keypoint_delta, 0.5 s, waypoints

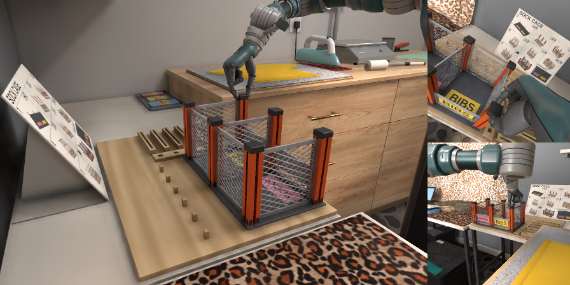R 77 215 871, 9 98 -16, -90 1 -44, 12, tips 16 28 124, 15 66 125, 7 44 63, -10 42 56, -22 41 51. Base. Camera 401, 0 39 92, 100 1 0

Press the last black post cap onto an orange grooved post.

R500482501510500504496502497t500492500i500508500m500500502r500500501l500499501
